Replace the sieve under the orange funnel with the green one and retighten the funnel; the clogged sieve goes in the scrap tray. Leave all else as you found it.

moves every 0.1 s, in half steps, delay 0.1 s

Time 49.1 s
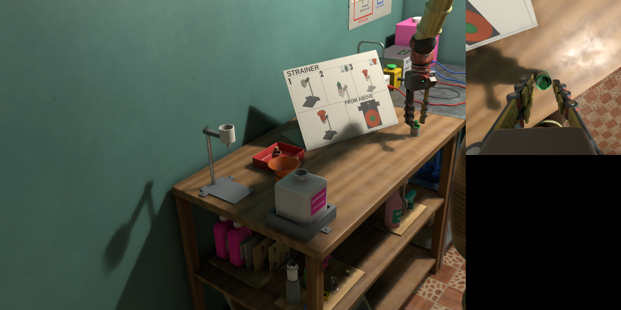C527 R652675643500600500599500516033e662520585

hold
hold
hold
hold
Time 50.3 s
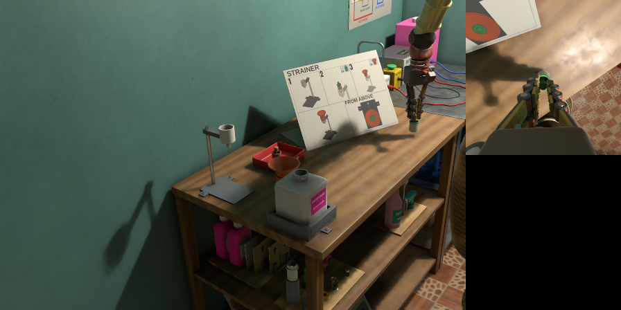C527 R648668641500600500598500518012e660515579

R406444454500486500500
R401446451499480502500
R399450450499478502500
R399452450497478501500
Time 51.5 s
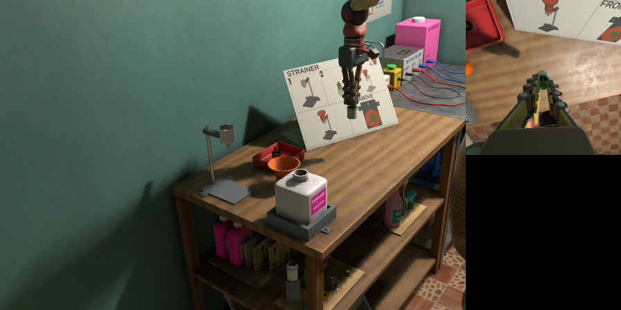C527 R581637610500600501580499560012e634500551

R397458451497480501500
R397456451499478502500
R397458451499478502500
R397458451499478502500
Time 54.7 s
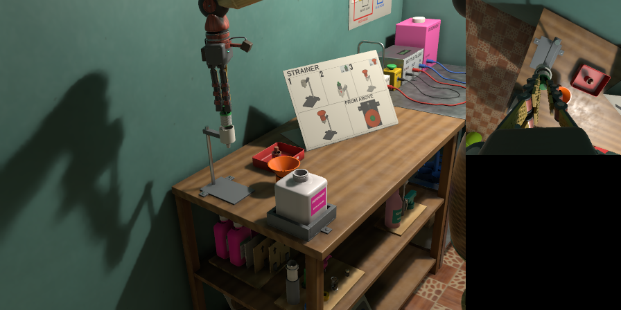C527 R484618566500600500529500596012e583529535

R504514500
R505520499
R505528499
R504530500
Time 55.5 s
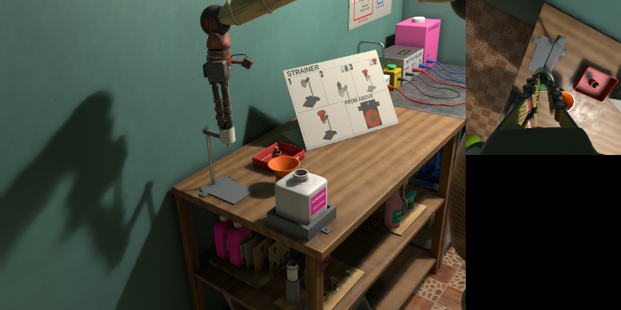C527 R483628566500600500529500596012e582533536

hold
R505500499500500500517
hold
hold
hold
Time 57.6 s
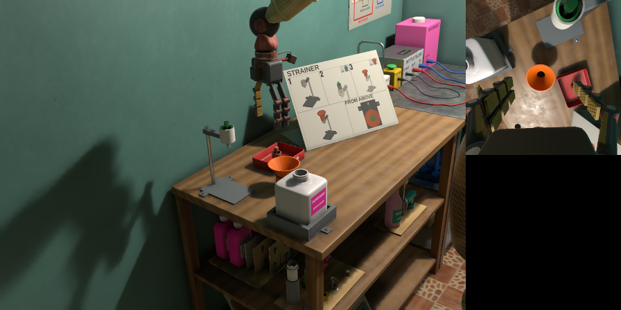C527 R519638571500600500443500582118e602514537

R538594506500432500500
R524588502500442500500
R513572501500456500500
R509550501500476500500
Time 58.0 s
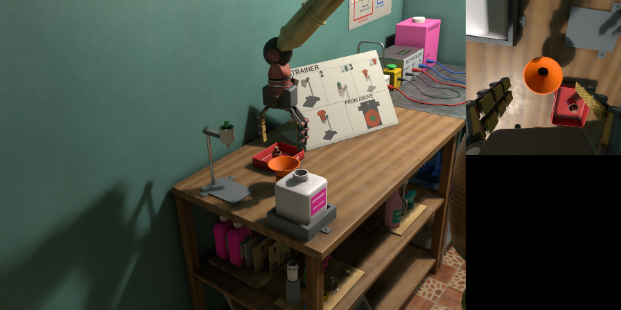C527 R524658572500600499413501549117e598521541

R504530500502492501500
R504512500
hold
R503496499
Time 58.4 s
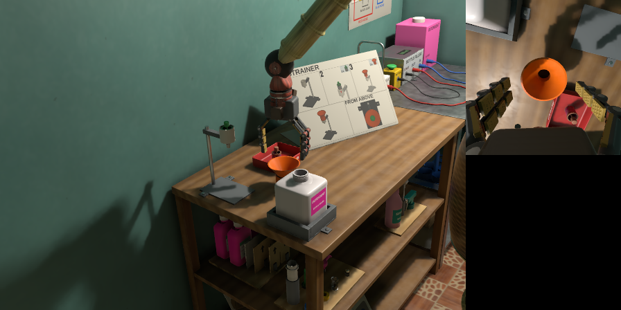C527 R524663572500600500411500546117e597523541

hold
hold
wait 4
R502518501
R502538501
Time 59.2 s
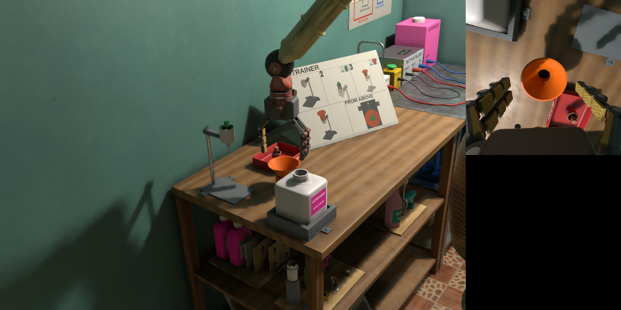C527 R524663572500600500411500546117e596524541

R503540499
R503526499
R503510499499498502500
hold
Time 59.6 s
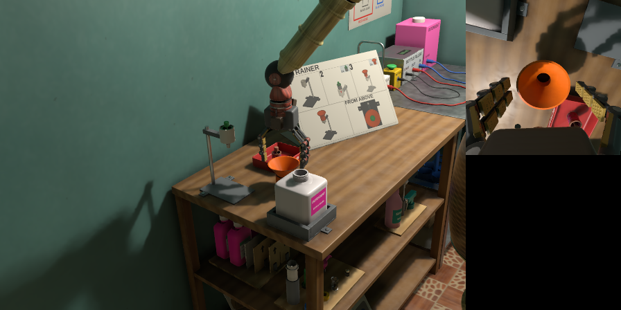C527 R524671572500600500411500546117e594529542

hold
R504498500500500500473
R503498499
hold
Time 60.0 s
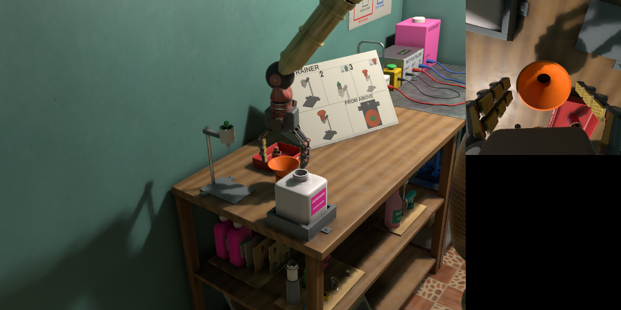C527 R524671572500600500411500545117e593529542

hold
hold
hold
hold
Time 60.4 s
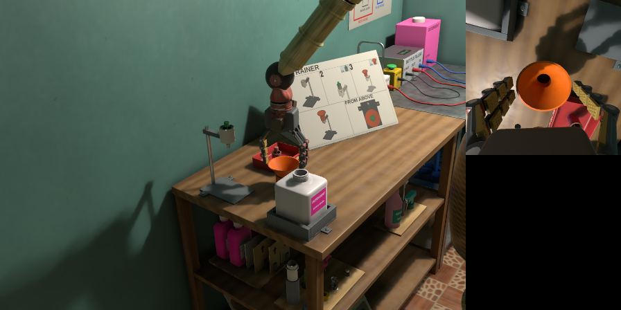C527 R524671572500600500411500545101e594529542

hold
hold
hold
hold
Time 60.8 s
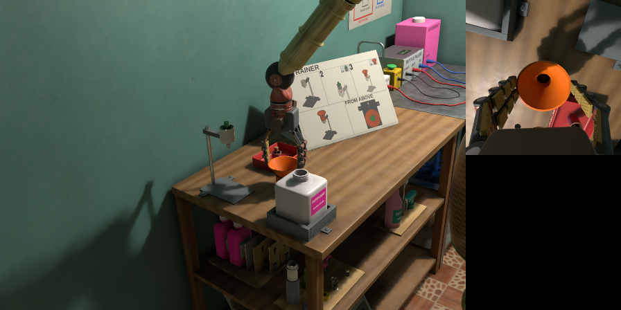C527 R524671572500600500411500545097e594529542

hold
R502472501
R502442501500494500500
R500410500500476500500
R500394500499456497500
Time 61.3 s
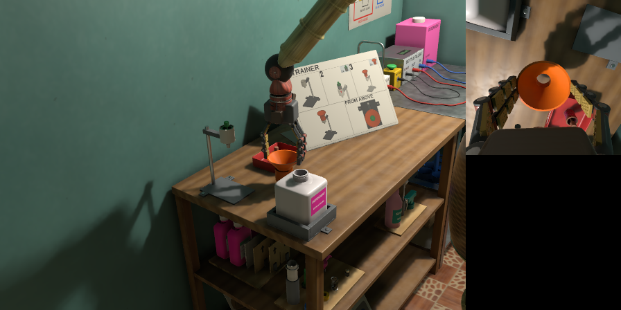C527 R524658572500600500406500534097e597522541

R493384500499446495500
R487384499497442494500
R480386498496440495500
R474388496496440495500
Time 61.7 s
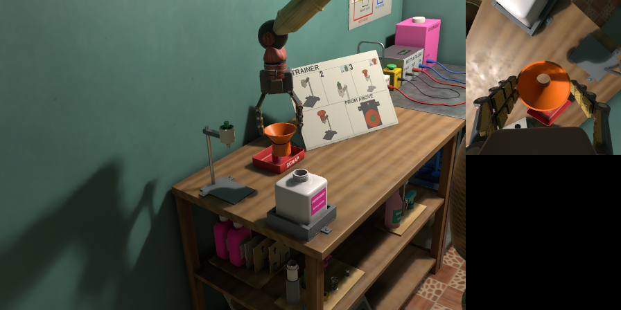C527 R521636572503600499400503496097e603513538

R466390494496440495500
R453396493496438495500
R435410492493440496500
R420426490493440496500
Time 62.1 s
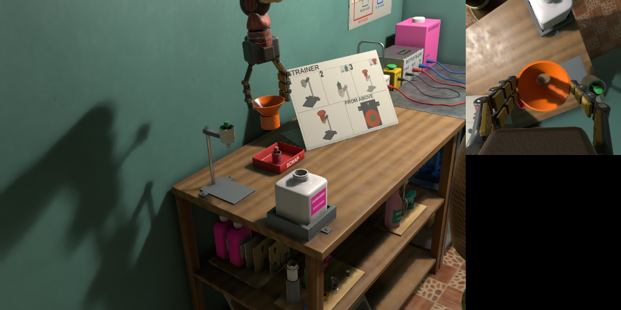C527 R508612570508600498415506447097e599512536

R409446489492442498500
R406462487494446499500
R419476487496454500500
R435486488496464500500
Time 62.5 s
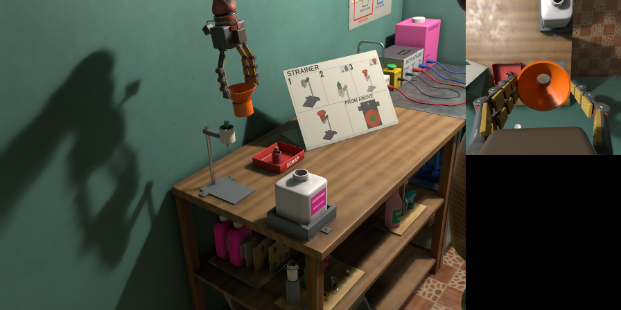C527 R489605568511599497442504419097e584528537

R447494492496472500500
R462512494497482501500
R480532495499490502500
R495534497499496502500
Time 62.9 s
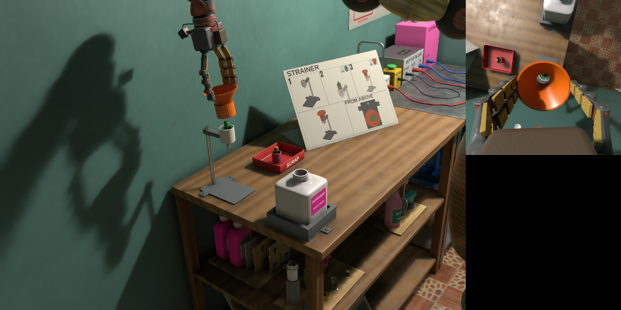C527 R481608567512599497452503412097e574545538

R504528498
R508516498
hold
R505496499
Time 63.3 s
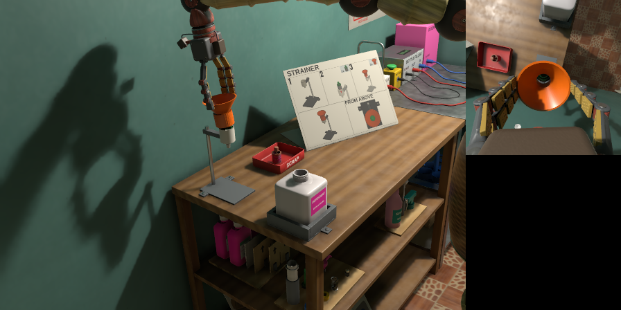C527 R481612567511599497452503412097e574545538

hold
hold
R507504500
R508508498499500502500
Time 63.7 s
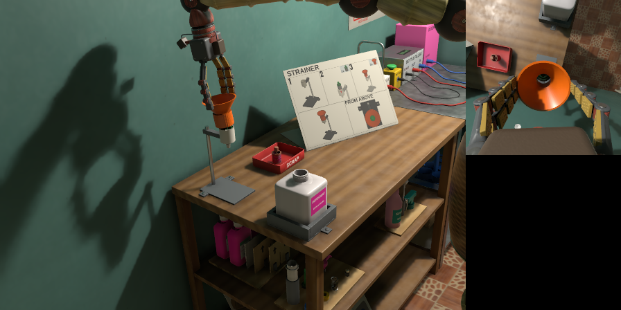C527 R480613566512599497452503412097e574546538

R513506498
R516500496
R516498496501500505500
R516498496502500508500
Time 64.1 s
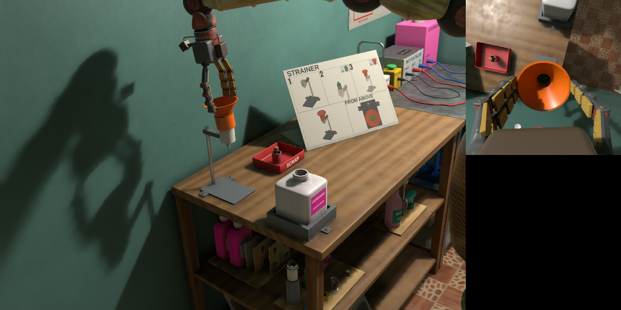C527 R482615566510599497452502412097e577540538

R514498496504500514500
R513500498505500515500
R510500499503500511500
R505500499501500505500
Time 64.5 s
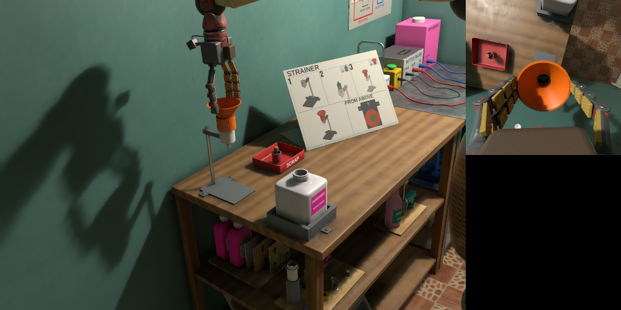C527 R484615565501600499452500412097e583529536

R502502501
R502498501500500500504
hold
hold
hold
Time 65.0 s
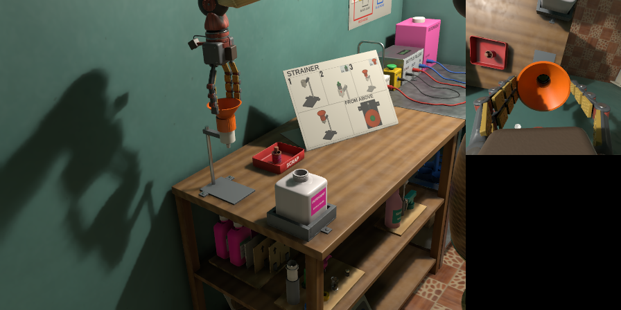C527 R484616565500600500452500412097e583530536

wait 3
R502500501500548500500
R502500501502594501500
R503500502502608501500
R503500502500610500500
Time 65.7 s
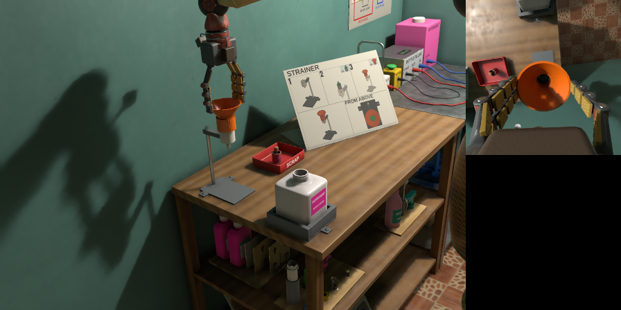C527 R483616565500600500408500460097e584529535

R503500502500610500500
R503500502500610500500
R505500503500610500500
R505500503500610500500
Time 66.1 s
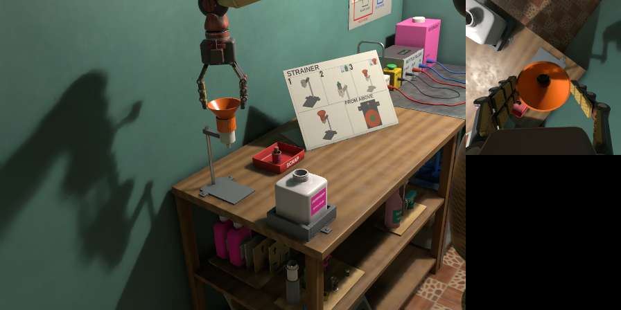C527 R483616565500600500409500541097e584529535

R505500503500610500500
R506500501500612500500
R506500501500612500500
R508500502500610500500
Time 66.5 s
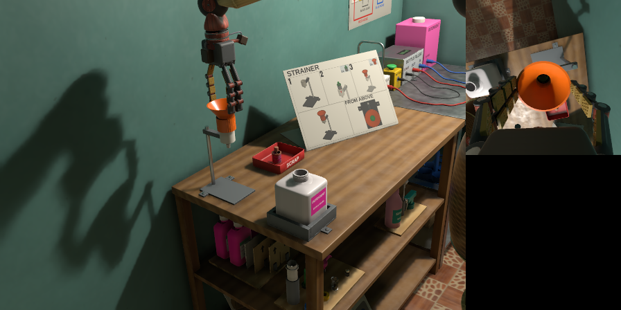C527 R483616565500600500470500595097e583529535

R508500502500610500500
R509500501500610500500
R507500500500610500500
R507500500500610500500
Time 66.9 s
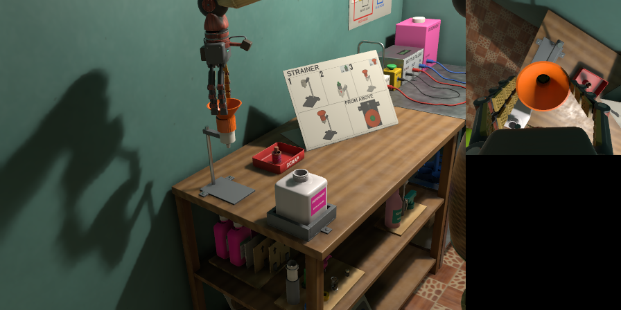C527 R483616566499600500541500591097e584529535

R507500500500610500500
R507500500500610500500
R507500500500610500500
R505500499500610500500
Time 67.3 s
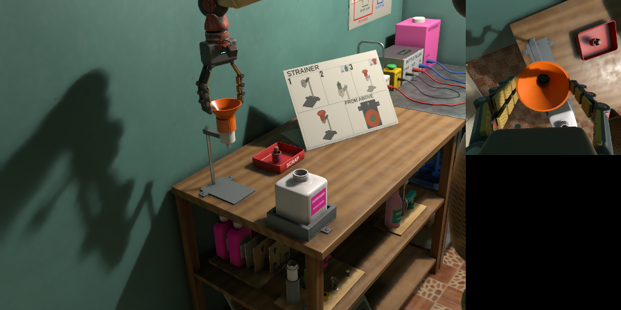C527 R483616566500600500595500531097e584529536

R505500499500610500500
R504500498500610500500
R504500498500612500500
R504500498500610500500
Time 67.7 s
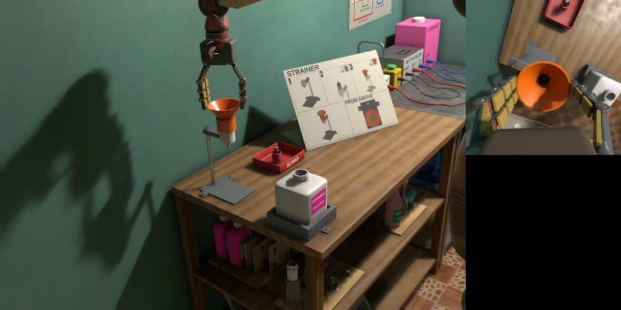C527 R483616566500600500586500449097e584529536

R504500498500610500500
R503500499500610500500
R503500499500610500500
R501500498500602500514
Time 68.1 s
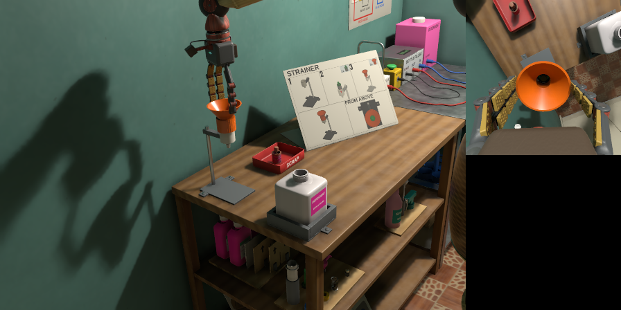C527 R484616566500600500511500401097e584529536

R501500498500564500500
R502500501500522500500
hold
hold
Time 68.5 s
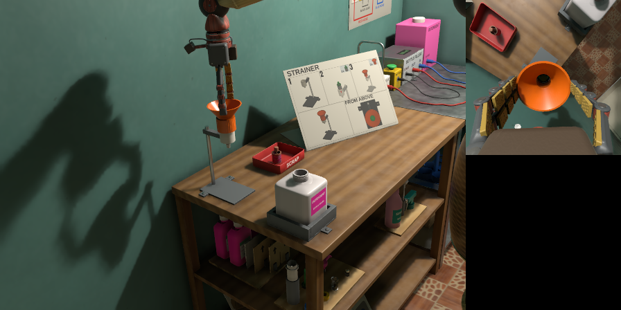C527 R483617566500600500492500400101e583530536

R503498499
R505494499500500500500
hold
R505494499500492500500
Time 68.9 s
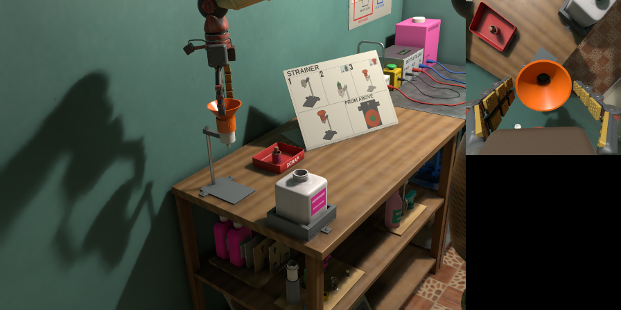C527 R483617566500600500493500400111e583529535

R504496500500454500500
R504496500500412500500
R504496500500394500500
R503496499499392502500
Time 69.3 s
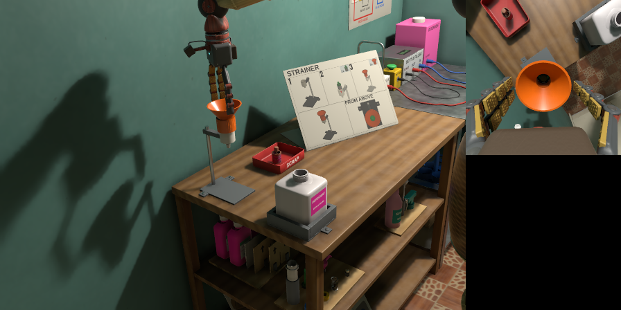C527 R483617566500600500546500411111e583529535

R504496500499390502500
R504496500500390500500
R504494500500392500500
R504496500500392500500
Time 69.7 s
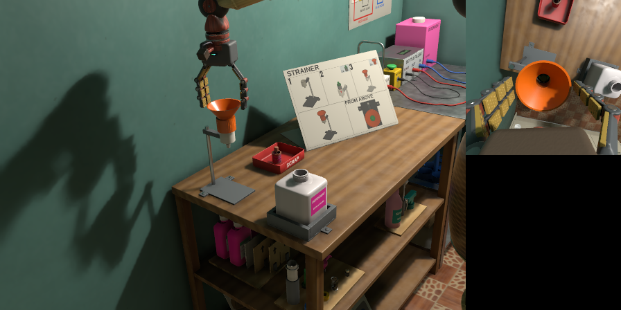C527 R483617566500600500599500485111e584529535

R504496500500390500500
R504496500500390500500
R504496500500392500500
R504496500500392500500
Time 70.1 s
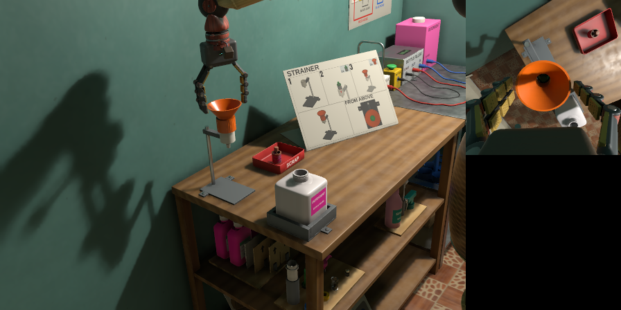C527 R483617566500600500577500563111e584529535

R504496500500392500500
R503496499500392500500
R503496499500390500500
R504496500500390500500
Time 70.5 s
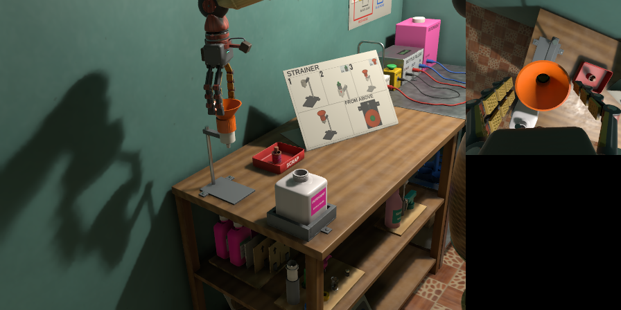C527 R483617566500600500504500600111e583529535

R504496500500392500500
R504496500500392500500
R503496499500392500500
R503496499500392500500
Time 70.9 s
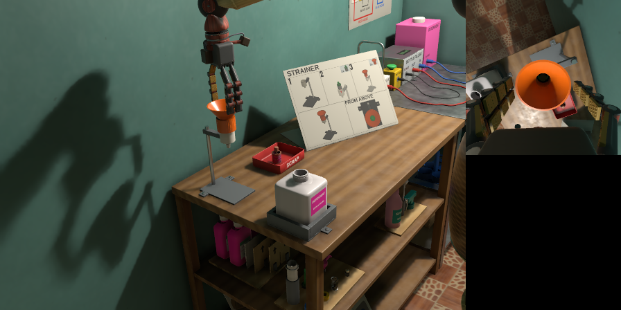C527 R483616566500600500429500571111e583530535

R504496500499390502500
R504496500499390502500
R504496500500392500500
R505496499500392500500
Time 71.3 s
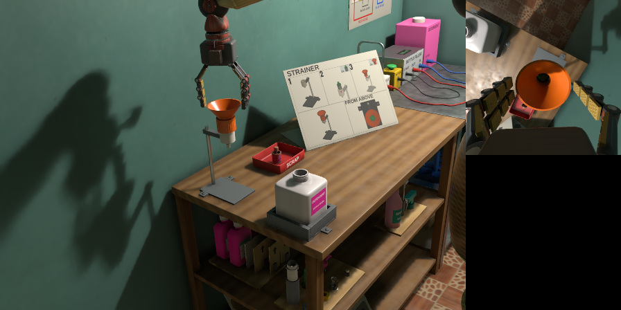C527 R483616566500600500400500495111e583529536

R504496498500392500500
R504494500500392500500
R504496500500390500500
R504496500499398502500
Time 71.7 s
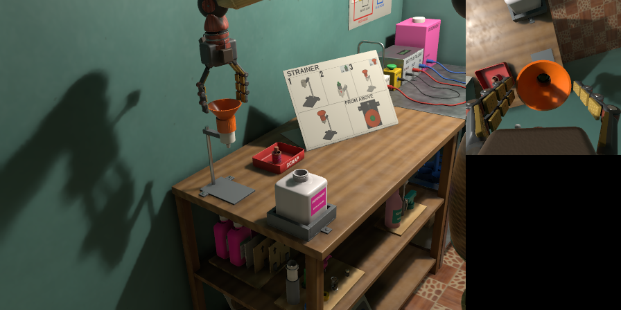C527 R483616566500600500430500429111e583529535

R504496500499438502500
R504494500500480500500
hold
R503496499500502500479
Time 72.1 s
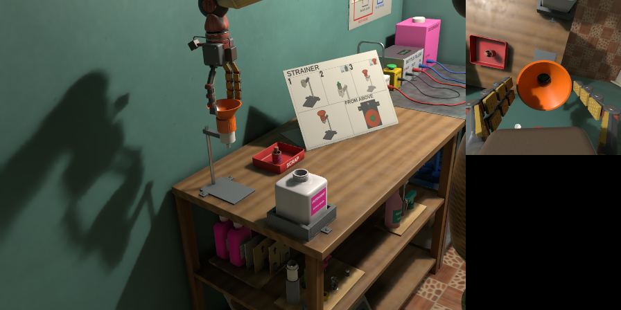C527 R483616566500600500452500412111e583529535

hold
hold
hold
hold
hold
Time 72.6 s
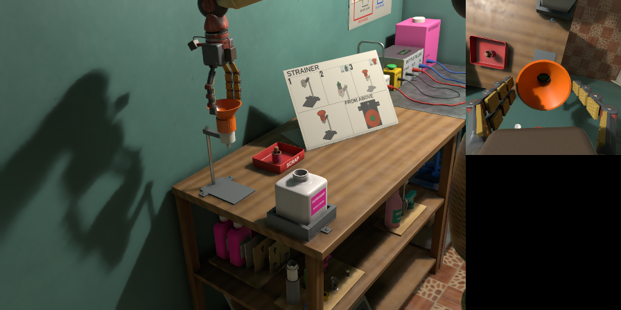C527 R483616566500600500451500413099e583529535

hold
hold
hold
hold
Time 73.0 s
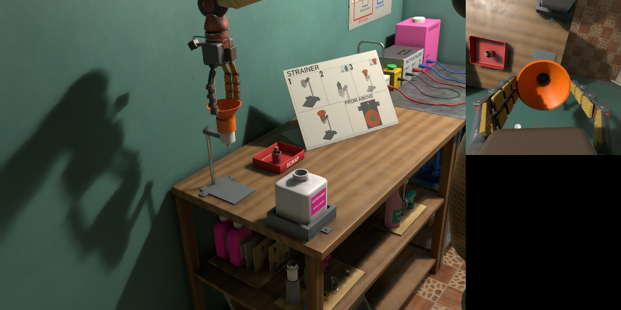C527 R483616566500600500451500413098e583529536

R504498500500546500500
R504498500500592500500
R504498500500608500500
R504498500500608500500
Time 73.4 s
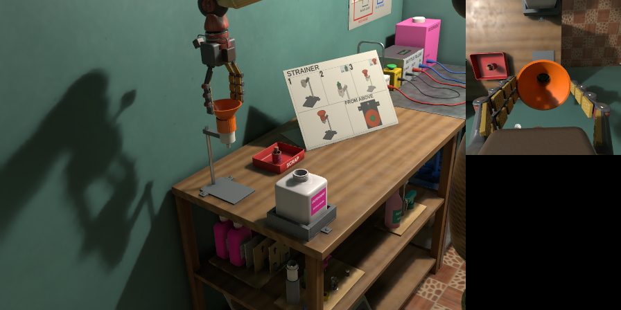C527 R483616566500600500413500451098e583529536

R504498500500608500500
R504498500500610500500
R504498500500610500500
R504498500500608500500
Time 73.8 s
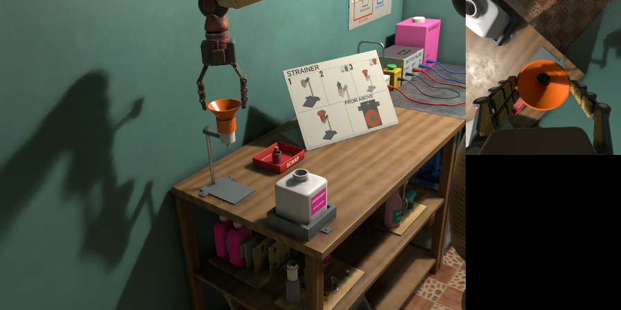C527 R483616566500600500403500522098e583529536

R504498500500608500500
R504498500500610500500
R504498500500610500500
R503498499500608500500
